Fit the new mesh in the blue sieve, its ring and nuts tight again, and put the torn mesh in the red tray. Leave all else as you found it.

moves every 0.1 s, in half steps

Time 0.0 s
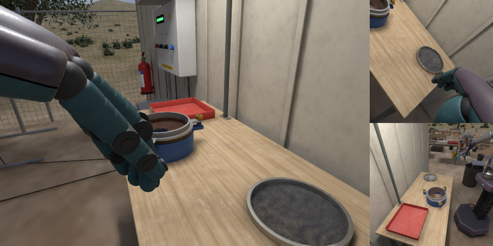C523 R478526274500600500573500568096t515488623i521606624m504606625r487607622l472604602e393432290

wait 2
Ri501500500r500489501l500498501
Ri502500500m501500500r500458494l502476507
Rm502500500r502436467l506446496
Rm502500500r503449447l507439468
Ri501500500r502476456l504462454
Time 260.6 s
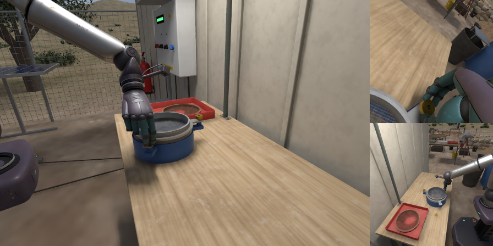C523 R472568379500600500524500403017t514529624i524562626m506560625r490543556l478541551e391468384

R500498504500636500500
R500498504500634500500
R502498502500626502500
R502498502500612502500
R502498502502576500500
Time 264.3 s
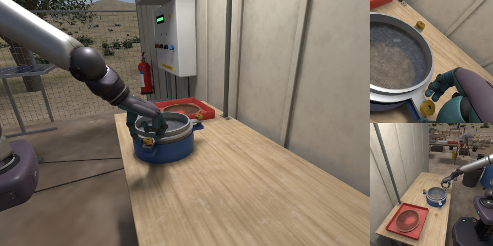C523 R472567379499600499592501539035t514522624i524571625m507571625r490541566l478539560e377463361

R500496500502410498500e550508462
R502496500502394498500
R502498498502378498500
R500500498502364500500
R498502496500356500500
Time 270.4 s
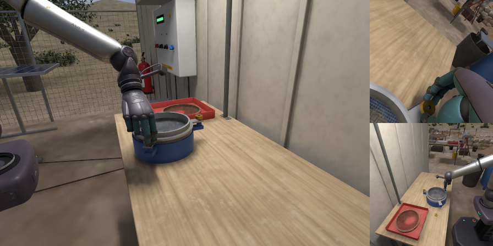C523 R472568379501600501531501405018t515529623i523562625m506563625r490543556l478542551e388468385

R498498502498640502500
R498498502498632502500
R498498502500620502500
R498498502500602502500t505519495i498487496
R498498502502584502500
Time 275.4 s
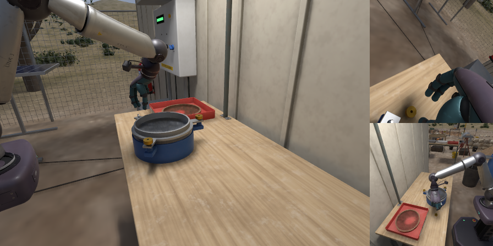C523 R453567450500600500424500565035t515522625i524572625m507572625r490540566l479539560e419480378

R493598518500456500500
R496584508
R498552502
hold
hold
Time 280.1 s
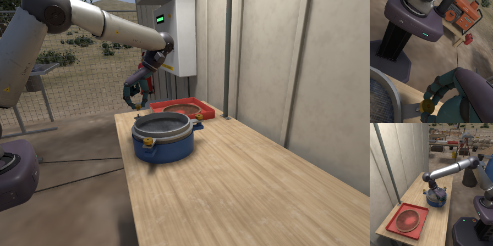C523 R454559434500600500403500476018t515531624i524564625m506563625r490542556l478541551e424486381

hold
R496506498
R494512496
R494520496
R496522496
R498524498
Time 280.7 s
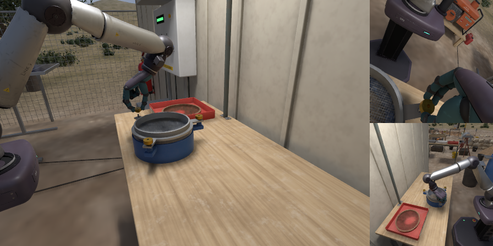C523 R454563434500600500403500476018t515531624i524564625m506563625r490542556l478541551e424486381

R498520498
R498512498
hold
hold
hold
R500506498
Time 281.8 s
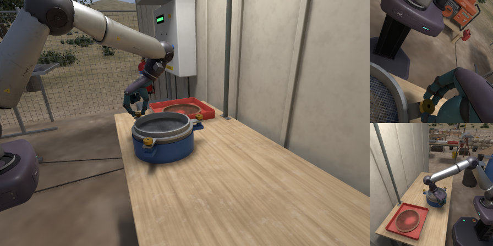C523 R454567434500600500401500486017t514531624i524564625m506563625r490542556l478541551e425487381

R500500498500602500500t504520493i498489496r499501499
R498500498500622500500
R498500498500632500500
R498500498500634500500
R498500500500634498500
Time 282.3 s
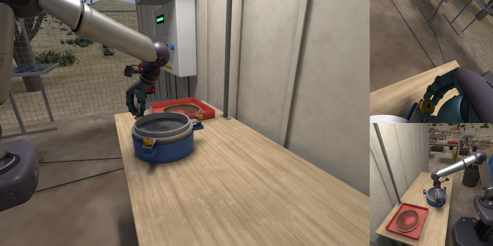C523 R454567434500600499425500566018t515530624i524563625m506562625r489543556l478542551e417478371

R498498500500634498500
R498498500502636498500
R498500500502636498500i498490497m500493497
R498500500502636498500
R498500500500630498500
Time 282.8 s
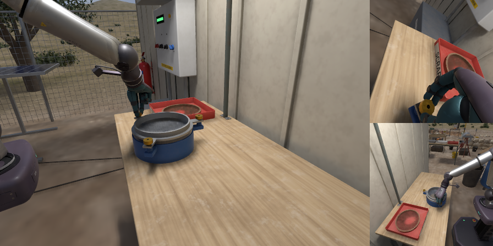C523 R454567434500600499503501600018t515530624i524563625m507562625r489543556l478542551e395467366

R498498500500610498500
R498500500500588498500
R498500500500570498500
R498500502500562498500
R498500502500558500500
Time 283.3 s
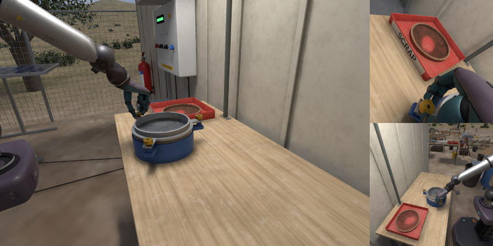C523 R454567434500600499567501574018t515530624i524563625m507562625r489543556l478542551e381464368

R498500502500558500500
R498500502500556500500
R498500502500554498500
R500500502500554498500t505522493m499492497
R500500502498562498500
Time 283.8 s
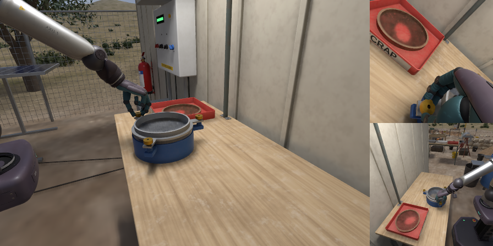C523 R453567434499600501591500542018t514530624i524563625m506562625r489543556l478542551e376464372

R500498502498574498500
R502498502498584498500
R502498500498600498500
R502498500498614498500
R502498500498628498500e507530608
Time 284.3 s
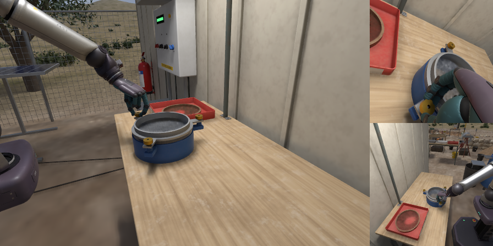C523 R453567434499600501597501477018t514530624i524563625m506562625r489543556l478542551e375465382

R502498500498634498500
R500498500498636500500
R500498500498636500500t506522493
R500498500498634500500
R500498500498634500500
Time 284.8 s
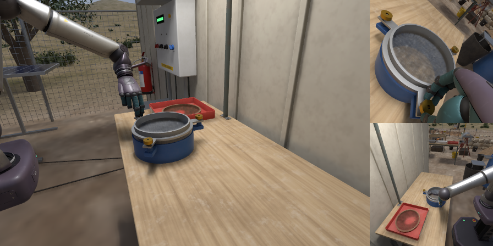C523 R453567434501600500536500407018t514530624i524563625m506562625r489543556l478542551e379475405

R500498500500628502500
R500498500500620502500
R500498498500588502500
R500498498500552502500
hold
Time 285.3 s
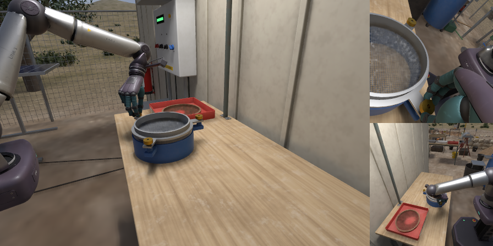C523 R453567434501600500472500404018t515530624i524564625m506562625r489543556l478542551e389485416

hold
hold
R502498498500498500500t504519494m500493497
R500498498500496500500t502509498i499495499m500497499
Rt500499500i500501500m500501500
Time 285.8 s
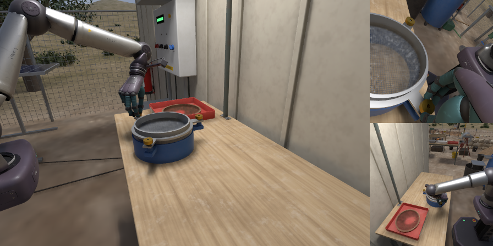C523 R453567434500600500470500405019t515530624i524564625m506563625r489543556l478542551e389485417

R500498498500490500500t500497500i500503500m500502500
R500498496500460500500t500496500i500504500m500504500
R500498496500424500500t500493500i500507500m500508500r500499502l500499502
R498496498500390500500i500504500m500508500r500498506l500499503
R498496498500370502500t500497500m500505500r500499504
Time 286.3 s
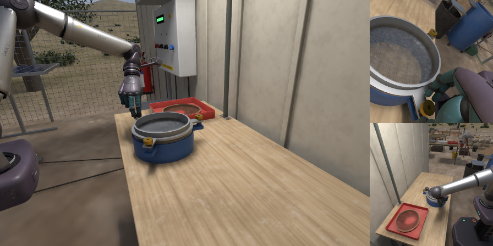C523 R453567434500600500513500401034t515523624i524571625m506572625r490541559l478541554e384481413

R498494500500360500500t500499500m500501500r501497504l501499505
R500496498500354500500m500499500r501498504
R498496500500354500500l501499504
R498496498500354500500r500500502
R496496500500354500500r500500502
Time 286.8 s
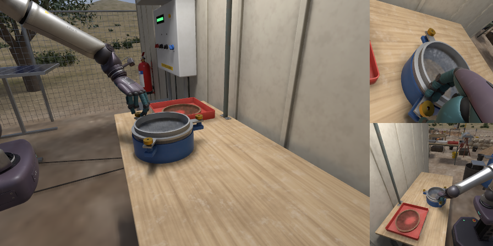C523 R454566434499600500592501460034t515522624i524571625m506571625r491539564l479539559e375468392

R496498498500358498500l500500501
R496498498500380498500r500501501
R498498498502404498500r499501501
R500498498502424500500
R500498498502432500500
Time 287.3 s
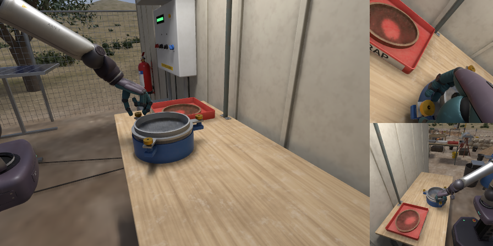C523 R453566434499600499593501536034t515522624i524571625m506571625r490540566l478539560e374464374

R500498496502436500500e520498465
R500498496502438498500
R502498496500440498500e532500468
R502498498500440498500
R502498498500440500500
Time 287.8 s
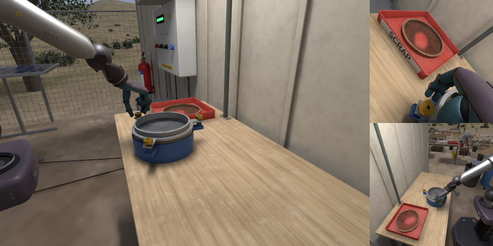C523 R453566434500600499570501572034t515522624i524571625m506571625r490540566l478539560e379464368

R500498498502434500500
R500498498502422500500
R500496500502410500500
R500498500502394500500
R500498500502378500500
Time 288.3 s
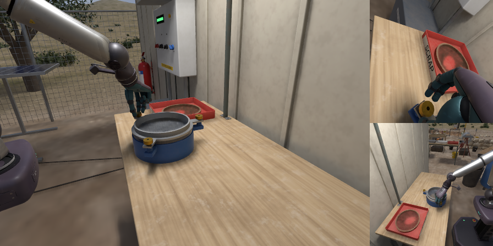C523 R453566434500600499516501599034t515522624i524571625m506571625r490540566l478539560e390465365

R500498498502364500500
R500500496502358500500
R500502496500356502500
R500504494500356502500
R500504496498354500500
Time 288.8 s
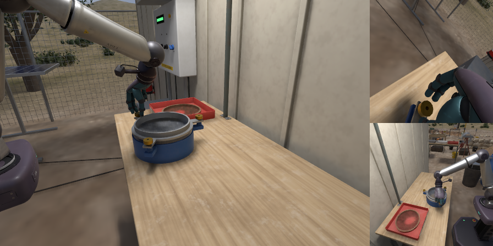C523 R453566434500600501425500566034t515522624i524571625m506571625r490540566l478539560e415476365

R500504496498354500500
R500504498498360500500
R500504498498370500500
R500502498498402500500
R498500500498442500500
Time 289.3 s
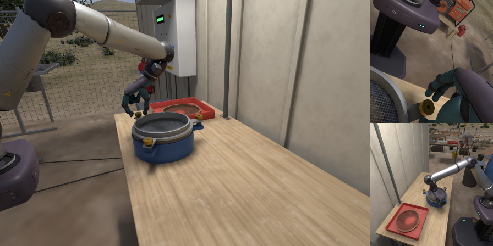C523 R453567434500600501402500482034t515522624i524571625m506571625r490540566l478539560e429488376

hold
hold
R500500498498498498500
hold
hold
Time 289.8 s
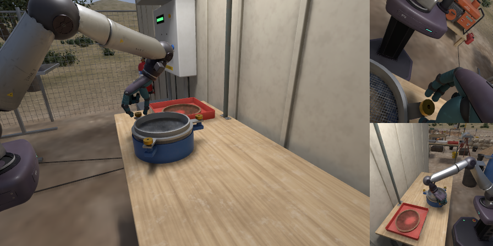C523 R453567434500600500403500476034t515522624i524571625m506571625r490540566l478539560e429489378

R498500498500500500500t500505500i500495500m500495500
hold
Rt500505500i500495500m500495500
Rt500505500i500495500m500495500
Rt500504500i500495500m500495500
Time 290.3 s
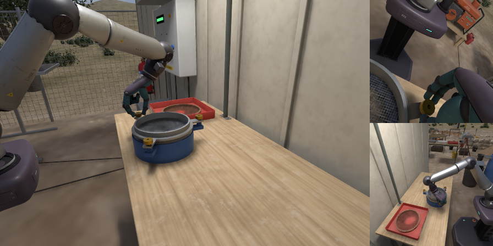C523 R453567434500600500403500476022t515528625i524564625m506565625r490540566l478539560e429489378

Rt500499500i500495500m500495500
Rt500505499i499498499m500498499
Rt501513496i499495498m500495497r500500498l501500498
Rt502522493i498492497m500492496r500500497
Rt502522493i498490497m500491496l501500497
R498498498500508500500m499490496r500500497
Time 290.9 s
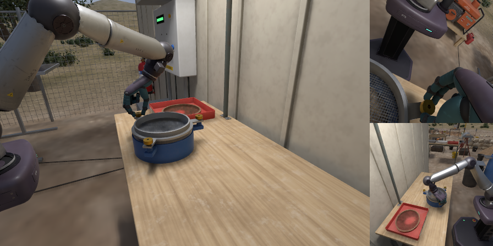C523 R453567434500600500403500476019t515529624i523563625m507563625r490540563l479539557e429489378

R498498498500538500500r500500497l501500497
R498498498500572500500i499490497
R498498500502604498500t501518495i499492498m500492497r500500497l500500498
R498498500502622498500t501515496i499494498m500494498r500501497l500500498
R498498500502632500500l500500498e432440449
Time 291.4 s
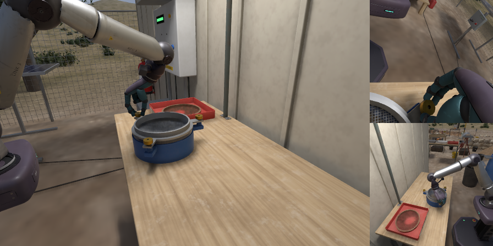C523 R453567434501600500406501535019t515529624i524562625m506563625r490540559l479540554e425484371

R498498500502634500500r500501498l500501498
R498498500500634500500r500501498
R498498500500634500500t501517495i499494498m500493497l500501499
R500498500500634500500t502519494i499493498m500492497r500501499l500501499
R500498500502634498500t502517495i499494498m500493497r500501499
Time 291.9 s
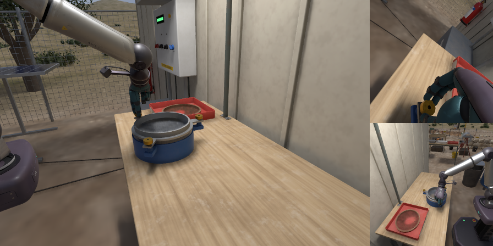C523 R453567434499600499476501597019t514529624i524562625m506563625r490541557l478541552e406471364

R500500500500634498500t502519494i499493498m500492497l500501499
R500500500500630498500t503521493i499492497m500491496r500502499
R500498500500610498500t503522492
R500498500500586498500t503522493
R500498500500568498500t503521493i498492498m499490496
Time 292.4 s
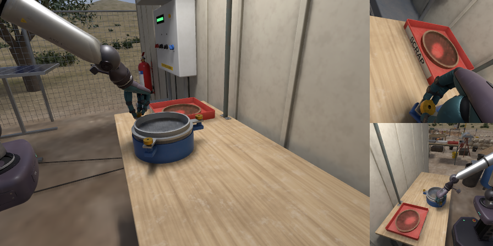C523 R453567434499600499554501584018t514530624i524562625m507563625r490543556l478542551e385464366

R500500500500562498500
R500498500500560498500
R500500500500558498500
R500500500500556500500
R500500498500556500500t503518494i499492497m500491496
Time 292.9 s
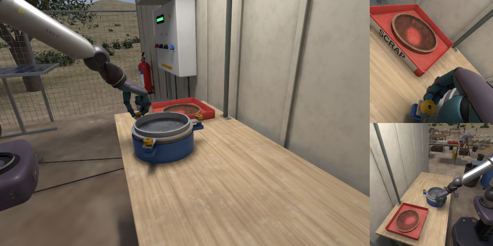C523 R453567434500600500583501556018t514530624i524562625m506563625r490543556l478542551e378464370

R500498498500556500500t504521493i499491497m500490496
R500500498500566500500
R500498498500576498500
R500498498500586498500
R500498498500602498500
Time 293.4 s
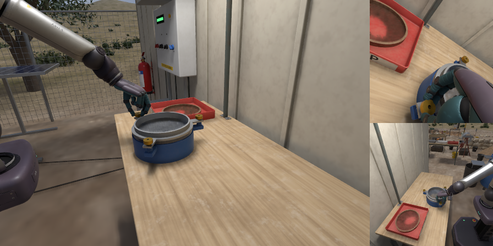C523 R453567434500600500600500509018t514530624i524562625m506563625r490543556l478542551e375464376

R502498498500618498500
R502498498498630498500
R500498498498634500500
R500498498500636500500
R500500498500636500500
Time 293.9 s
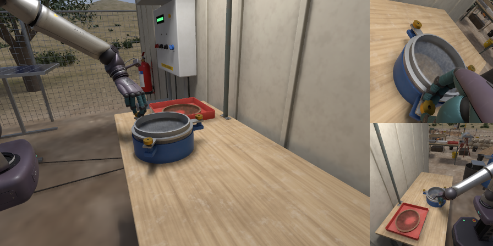C523 R453567434501600500567500426018t514529624i524561625m506563625r490543556l478542551e379470395

R498500498500636500500
R498500498500636502500
R498500498502628502500
R498500498502618502500
R498498498502586502500
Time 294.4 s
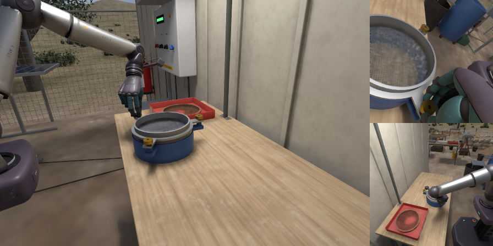C523 R453567434502600500483500401018t514530624i524562625m506563625r490543556l478542551e389481412

hold
Rt504516495i498494498m499492497
Rt504514496
hold
R500500498500500502500m500493497
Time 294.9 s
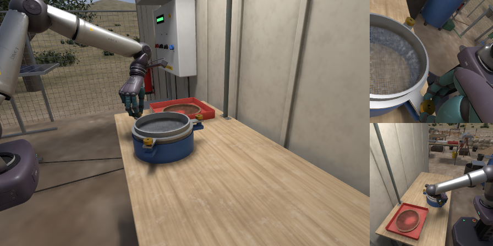C523 R453567434501600500470500405019t517529624i524563625m506563625r490543556l478542551e392484414

hold
hold
Rt500509498i500496499m500496499
R498498498500498500500t500501500i500499500m500499500
R498498498500496500500t500498500i500502500m500502500
R500498498500490500500t500497500i500504500m500504500
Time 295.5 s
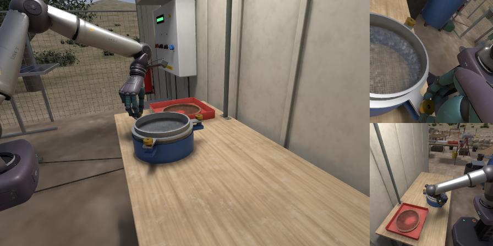C523 R453567434500600499471499404022t516527624i524565625m506565625r490543556l478542551e392484414

R500498498502460500500t500494500i500507500m500507500r500499501l500499501
R500498498502424500500t499494500i500507500m500506500r500499502
R498496496502390500500t499496500i500504500r500498506l501498505
R498496498500370500500t499499500r500499504l501499504e446442427
R498494498500360500500r500498507l501499506
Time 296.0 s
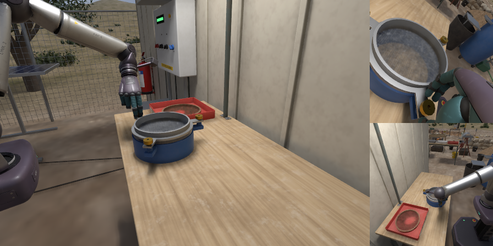C523 R453567434500600500533500406034t515522624i524571625m506571625r490541561l478540555e385477407

R500494498500356500500
R498494498500354498500r500499504l500499504
R498496498500354498500l500500502
R498498498500354498500
R498498498500360500500
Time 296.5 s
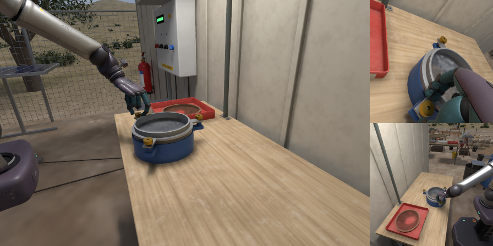C523 R453567434499600500598501481034t515522624i524571625m506571625r490540565l478539560e377466385

R498498498500380500500r500500501
R498498498502404498500
R498498498502424498500
R500498496502432500500
R500496496502436500500e518498465
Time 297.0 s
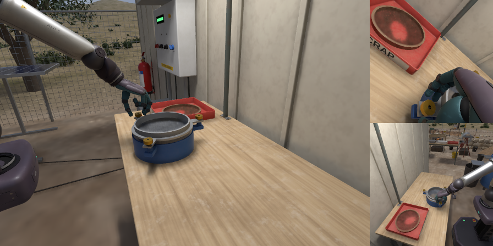C523 R453567434499600499590501544034t515522624i524571625m506571625r490540566l478539560e376464372

R502498496502438500500
R502498498502440498500
R502498498500440498500
R502498498500442498500
R500498498500434500500
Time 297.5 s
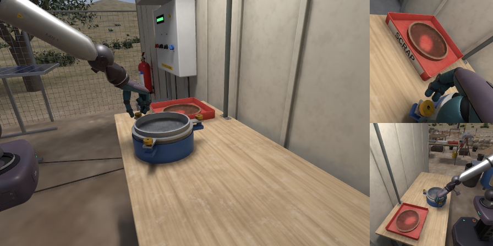C523 R453567434500600499564501577034t515522624i524571625m506571625r490540566l478539560e381464367

R500498498502422500500e560510471
R500496498502410500500
R500496498502394500500
R500496498502378500500
R500498498502364502500
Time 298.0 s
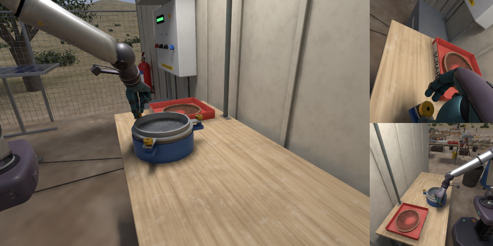C523 R453566434500600499497501600034t515522624i524571625m506571625r490540566l478539560e396467361

R500502496502358502500
R500504496500356502500
R500504496500354500500
R500504496500354500500
R500504496498354500500
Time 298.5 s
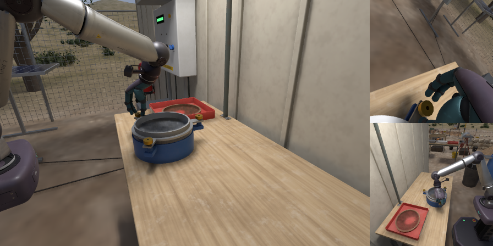C523 R453567434500600501413500549034t515522624i524571625m506571625r490540566l478539560e422481363

R500504498498362500500
R500504498498370500500
R500504498498402500500
R500502498496440498500
hold
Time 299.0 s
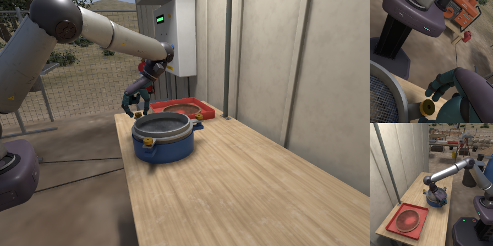C523 R453567434500600500403500478034t515522624i524571625m506571625r490540566l478539560e432491374

hold
hold
R498500500
hold
hold
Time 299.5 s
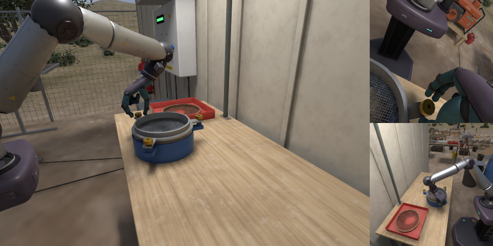C523 R453567434500600500403500476034t515522624i524571625m506571625r490540566l478539560e432491375

R496500500
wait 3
Rt500502500i500499500m500499500
Rt500505500i500495500m500495500
Rt500505500
Rt500505500i500495500m500495500
